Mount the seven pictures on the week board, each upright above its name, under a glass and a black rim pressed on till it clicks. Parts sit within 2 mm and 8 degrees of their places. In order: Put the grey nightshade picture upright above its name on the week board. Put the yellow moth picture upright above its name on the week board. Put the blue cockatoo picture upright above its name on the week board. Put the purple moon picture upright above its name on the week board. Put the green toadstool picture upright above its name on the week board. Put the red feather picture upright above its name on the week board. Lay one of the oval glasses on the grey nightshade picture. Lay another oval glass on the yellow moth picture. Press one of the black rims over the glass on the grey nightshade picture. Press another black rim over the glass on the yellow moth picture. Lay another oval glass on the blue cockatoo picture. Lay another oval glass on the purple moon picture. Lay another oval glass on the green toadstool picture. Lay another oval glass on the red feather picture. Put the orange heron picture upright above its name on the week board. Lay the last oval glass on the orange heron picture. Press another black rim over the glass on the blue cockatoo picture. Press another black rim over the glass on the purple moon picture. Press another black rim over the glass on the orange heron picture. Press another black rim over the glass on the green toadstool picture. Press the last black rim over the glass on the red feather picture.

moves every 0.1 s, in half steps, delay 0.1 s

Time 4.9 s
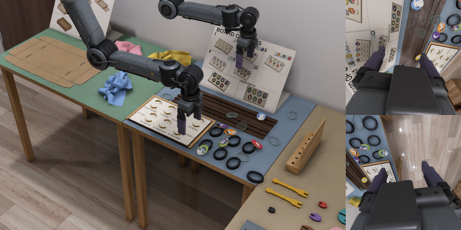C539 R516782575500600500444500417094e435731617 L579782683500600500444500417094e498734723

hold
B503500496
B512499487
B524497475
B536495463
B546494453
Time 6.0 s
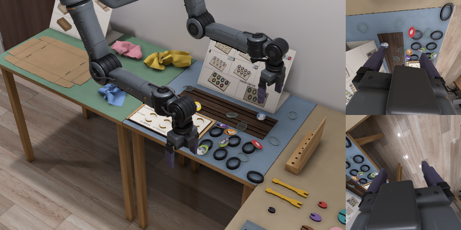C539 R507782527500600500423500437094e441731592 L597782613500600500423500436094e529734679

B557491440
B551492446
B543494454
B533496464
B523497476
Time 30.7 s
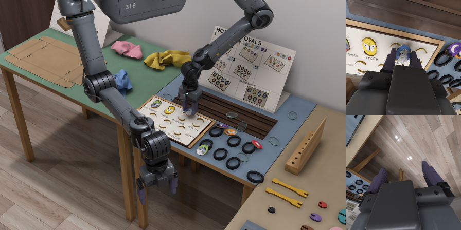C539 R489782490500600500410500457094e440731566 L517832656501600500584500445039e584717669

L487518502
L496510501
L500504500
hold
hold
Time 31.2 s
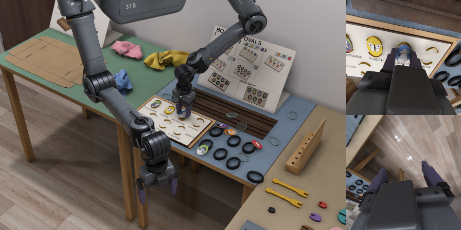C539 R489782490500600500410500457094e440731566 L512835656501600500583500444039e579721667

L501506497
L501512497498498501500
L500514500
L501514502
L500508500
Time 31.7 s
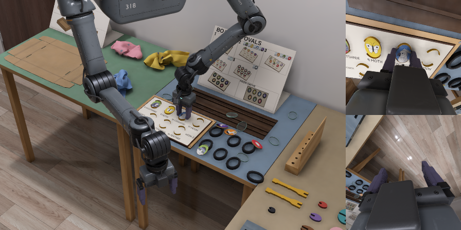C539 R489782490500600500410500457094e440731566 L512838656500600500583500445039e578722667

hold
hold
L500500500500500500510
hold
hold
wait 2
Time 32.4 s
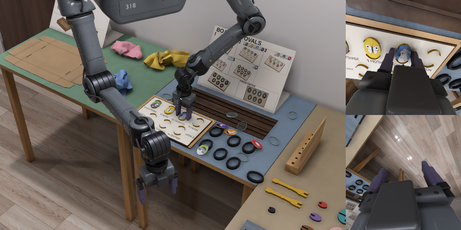C539 R489782490500600500410500457094e440731566 L512838656500600500583500445049e578722667

hold
L500492500
L500478500
L504468499500494500500
L511468498498484501500
L520472494495468503500
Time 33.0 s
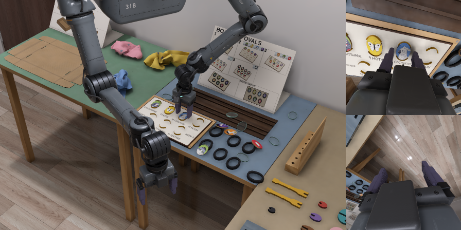C539 R489782490500600500410500457094e440731566 L512834656500600500584500446049e580720668

L529476490494452506500
L537480490493442507500
L540484488494434509500
L542488487495432511500
L543490485493432512500
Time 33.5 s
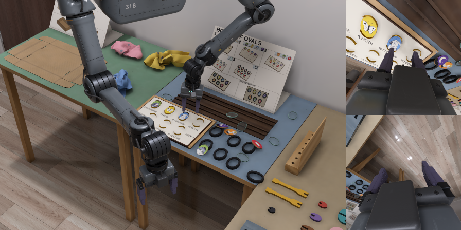C539 R489782490500600500410500457094e440731566 L521828653496600494599504490049e587712676

L543492488493432512500
L543494488496432512500
L542496487498432516500
L543498485497434517500
L543500488497434517500
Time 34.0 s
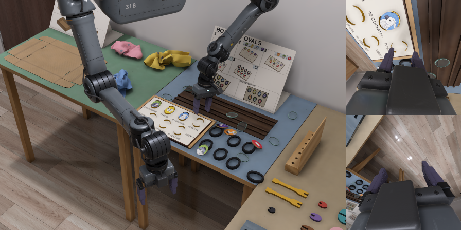C539 R489782490500600500410500457094e440731566 L533826649490598485584516552049e592703682

L543502488499434520500
L543502488502434521500
L543502485502434521500
L542506487502434521500
L543510488503434522500
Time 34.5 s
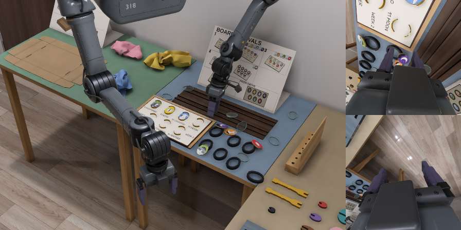C539 R489782490500600500410500457094e440731566 L545826646484596476532528591049e595697685

L538512489503440522500
L532514490502450521500
L523516492503464515500
L514518496501480509500
L506514498499492503500
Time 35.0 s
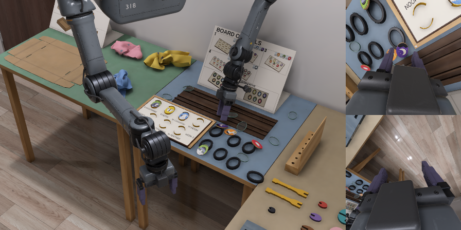C539 R489782490500600500410500457094e440731566 L554829643480593469478526594049e594697686

hold
hold
L499500498500500500500
hold
L499504498501500497500
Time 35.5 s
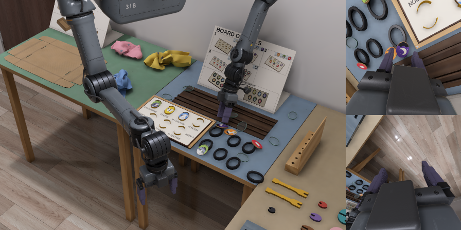C539 R489782490500600500410500457094e440731566 L555831643480593469474526593049e594698686

L497514495504500492500
L494522492505498489500
L494526487502498489500
L496524491502500492500
L496522493502500496500
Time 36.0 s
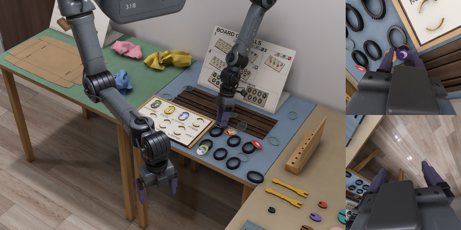C539 R489782490500600500410500457094e440731566 L554836641487595471476526594049e591702685

L498514494
L498506497
hold
hold
L500502500500500500485
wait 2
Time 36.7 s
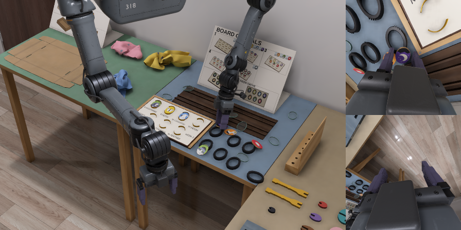C539 R489782490500600500410500457094e440731566 L553839640488595472476524594049e589705684

hold
hold
hold
L499500498500500500494
L500494500
L502488503
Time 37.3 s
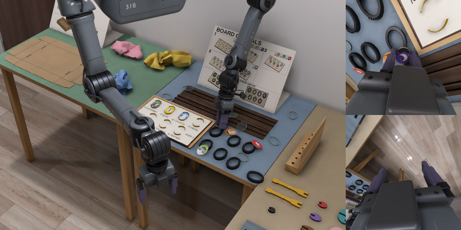C539 R489782490500600500410500457094e440731566 L553839640488595472476525594039e589705684

L503484508
L502484506
hold
hold
L500500500
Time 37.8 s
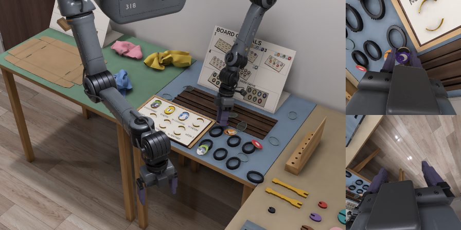C539 R489782490500600500410500457094e440731566 L553835641488595472476525594039e590703685

hold
L500498500
L496488501503496501500
L489478502506492501500
L475472502512482499500
L459474504519468499500
L443480505524456500500
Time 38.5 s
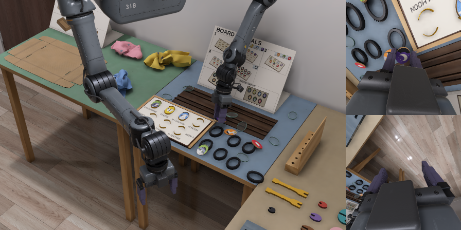C539 R489782490500600500410500457094e440731566 L550830641491597477466518592039e591701686

L434488506528448498500
L430498506530446494500
L433508504528448491500
L445518504522458490500e444552492
L459524504517468493500
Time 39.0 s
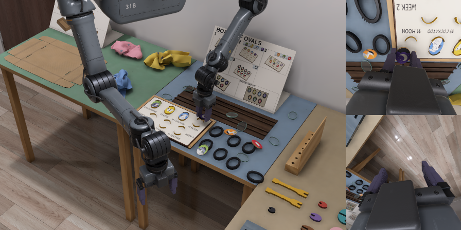C539 R489782490500600500410500457094e440731566 L532830643501600501426500567039e581710687

L478524503509480496500
L489522502
L498514501500498500500
L502508499
hold
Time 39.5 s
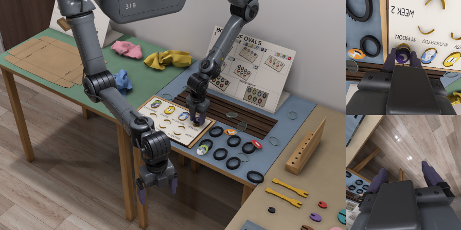C539 R489782490500600500410500457094e440731566 L527835643503600507418498557039e573717685

hold
hold
L500502500495500503500
L500506500490498507500
L501508502492498506500
L500508500495500503500
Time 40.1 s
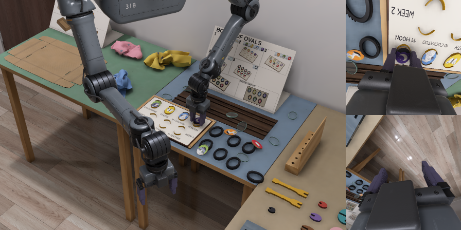C539 R489782490500600500410500457094e440731566 L527836643500600503418498557039e574717686

L497510499
L500510500
L500508500
hold
hold
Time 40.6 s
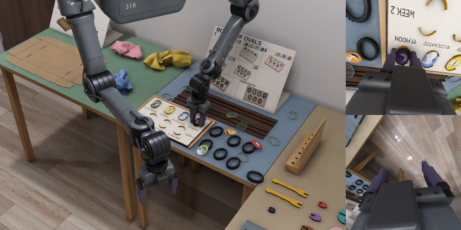C539 R489782490500600500410500457094e440731566 L527838644499600501418499557039e573717686

L500500500500500500510
hold
hold
hold
hold
hold
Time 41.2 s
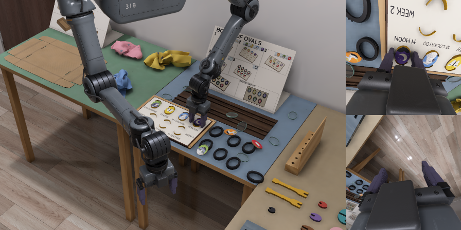C539 R489782490500600500410500457094e440731566 L527838644499600501418499557049e573717686

L500498500
L500484500
L501466494502500499500
L504454466508504497500
L504454430516510494500
L506466397522512493500
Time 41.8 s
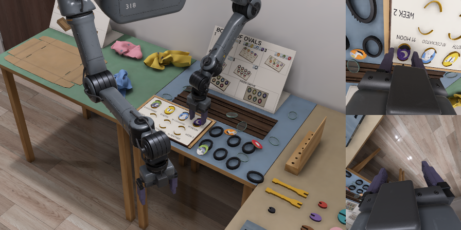C539 R489783490500600500410500457094e440731566 L528832641500600503419498558049e575716686

L508478383526514492500
L510492382528516491500
L509502385526514492500
L505512403524512496500
L503518426519510497500
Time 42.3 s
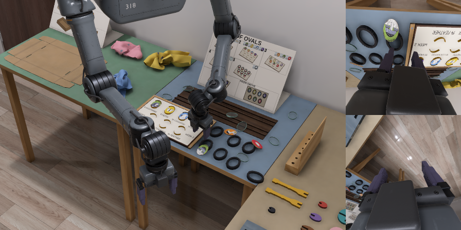C539 R489782490500600500410500457094e440731566 L530827611509596525426490567049e552733667

L502520453512506497500
L502520477506504498500
L500514493
hold
hold
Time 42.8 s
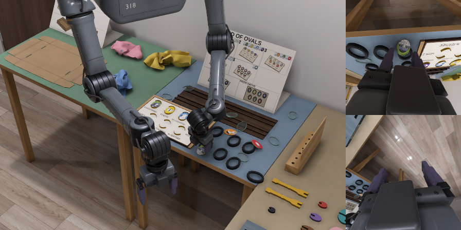C539 R489782490500600500410500457094e440731566 L531832599512593534430484569049e546737649

hold
L502516506501500502500
L502530511502502503500
L502532511
L501526509
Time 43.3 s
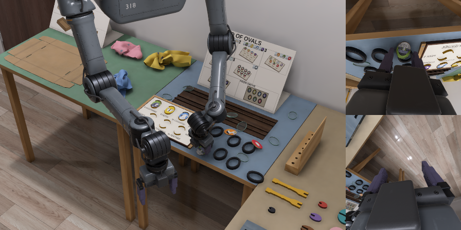C539 R489782490500600500410500457094e440731566 L531836601511593535430482570049e547737648

L502516506
hold
L500500500
hold
L500500500500500500485
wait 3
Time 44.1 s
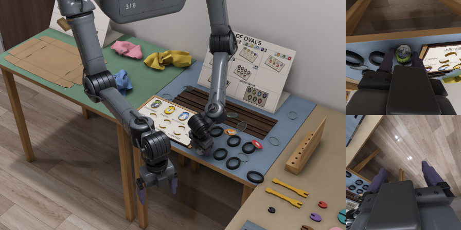C539 R489782490500600500410500457094e440731566 L531839602511593535431482570049e549736647

hold
hold
L499498498
L497484495500500500494
L493470497
L473462521494496502500
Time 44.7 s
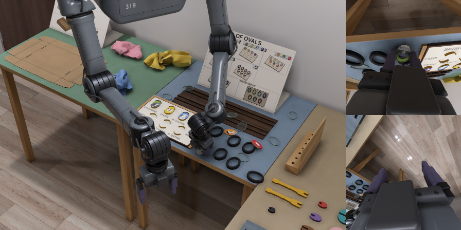C539 R489782490500600500410500457094e440731566 L531837601511593535431482570039e548736647

L451462550487492502500
L432472575481490501500
L420482585478488503500
L415490589477486506500
L415498589478486507500
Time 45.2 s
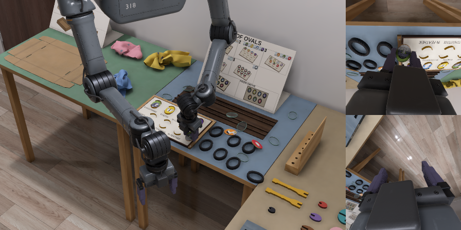C539 R489782490500600500410500457094e440731566 L517829615508597522426491566039e552733667

L417506585478486507500
L423512583480486506500
L437516571484490506500
L453520556487492506500
L471522532491494504500
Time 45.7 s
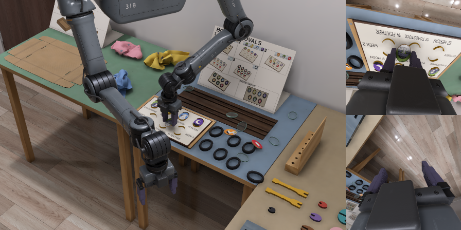C539 R489782490500600500410500457094e440731566 L495831638501600505418498558039e566729667

L487522516
L493516504
L497508502
L500504500
hold
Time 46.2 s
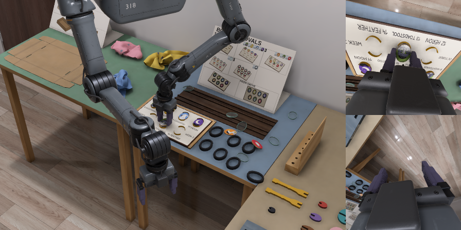C539 R489782490500600500410500457094e440731566 L491835642499600500417499556039e563730665

hold
hold
L501506502
L501512502500498500500
L500514500
L500512500
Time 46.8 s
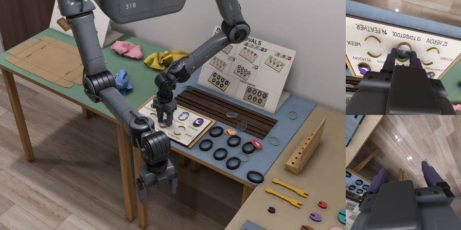C539 R489782490500600500410500457094e440731566 L491837642499600501417499555039e563730665

L500508500
hold
hold
L500500500
hold
hold
hold
L500500500500500500523
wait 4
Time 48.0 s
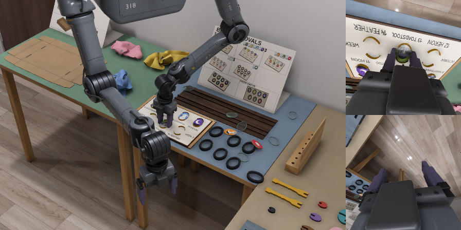C539 R489782490500600500410500457094e440731566 L491838642499600500416499555039e562731665

hold
hold
hold
L500494500
L500480500
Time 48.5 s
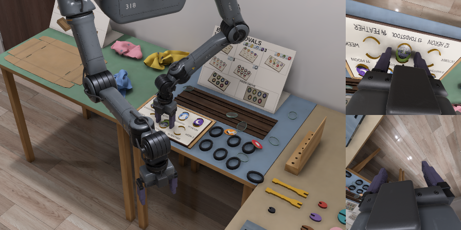C539 R489782490500600500410500457094e440731566 L491838642499600501416499555062e562731665

L511468498
L540464488501502502500
L569466478503504505500
L594474468504506507500
L605480466504506507500
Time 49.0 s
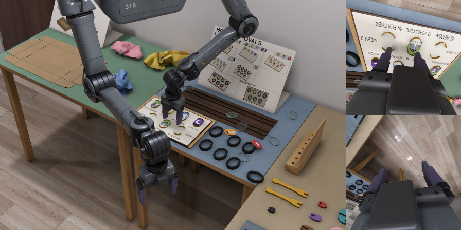C539 R489782490500600500410500457094e440731566 L502829639497600502418496557062e571726668

L611486464504508507500e559458509
L611490464503508508500e556460494
L613494460503506508500
L611496464504506507500
L611498464504508507500
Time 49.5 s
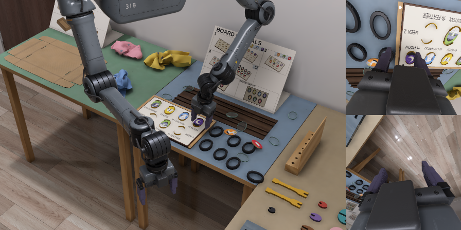C539 R489782490500600500410500457094e440731566 L533826629490599506422489562062e586714670

L611498464503508508500
L612500463503506508500
L612502463504506507500
L611504461504506507500
L608508463503506508500
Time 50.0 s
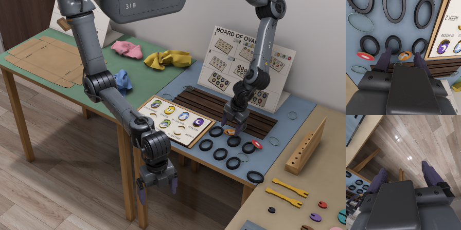C539 R489782490500600500410500457094e440731566 L564826618484598510428482566062e595707664

L599510467503506508500
L586510471502506506500
L570512475501506504500
L554516483502504503500
L532518490
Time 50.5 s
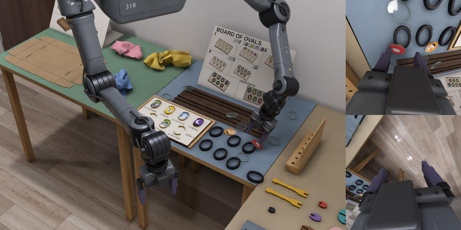C539 R489782490500600500410500457094e440731566 L588829610478597512433476570062e597707653

L514514496
L504508499
L502502499500500500500
hold
hold
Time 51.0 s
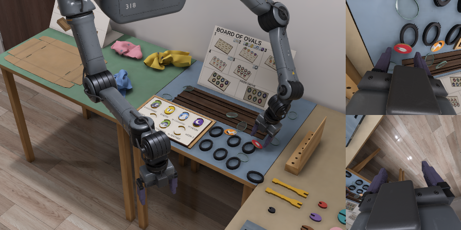C539 R489782490500600500410500457094e440731566 L591832609478597513433475570062e596709649

hold
hold
hold
L502500499
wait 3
L498506501493504504500
L498510501486508512500
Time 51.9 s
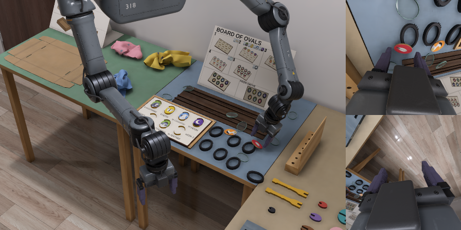C539 R489782490500600500410500457094e440731566 L591832609477597512433475570062e595709648

L498514504480512516500
L495516503473516518500
L495516503478514515500
L496514501485508510500
L493518497
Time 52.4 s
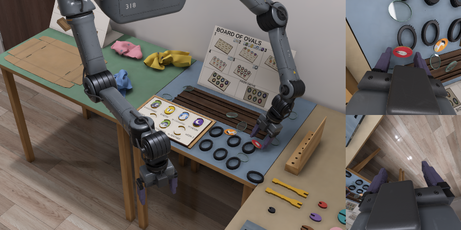C539 R489782490500600500410500457094e440731566 L590836610465594498446481582062e595710651

L491520501
hold
hold
L500502500
hold
L500502500500500500488
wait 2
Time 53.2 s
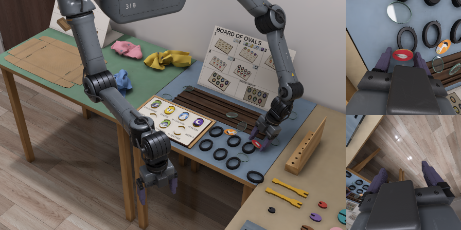C539 R489782490500600500410500457094e440731566 L589838610464593496446483583062e593712650

hold
hold
hold
hold
L500494500500500500494
L503488501
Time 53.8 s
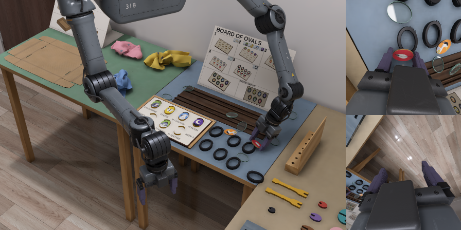C539 R489782490500600500410500457094e440731566 L589838610464593496446482583054e593712649

L508484502
L508484502
hold
hold
hold
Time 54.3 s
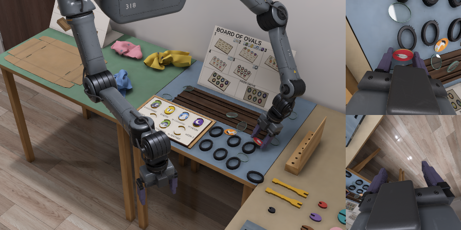C539 R489782490500600500410500457094e440731566 L590835610464593496446483582054e595710652

L491490501502494499500
L481480503506486498500
L460478508512474497500
L436478509517460493500
L417482513522448493500e497494545
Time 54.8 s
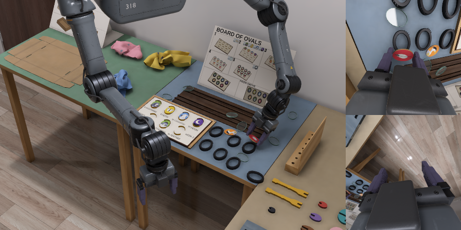C539 R489782490500600500410500457094e440731566 L583831611467594497434479572054e596708657

L406486515523440492500
L401490514522436490500
L401494514521434488500
L402498515521434488500
L402500515519434489500
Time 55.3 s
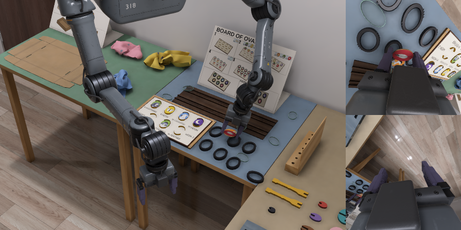C539 R489782490500600500410500457094e440731566 L557828615476597501404477517054e592710668

L401502514517434489500
L402506515515436487500
L404510514514436486500
L408512514513438487500
L424516513509448489500
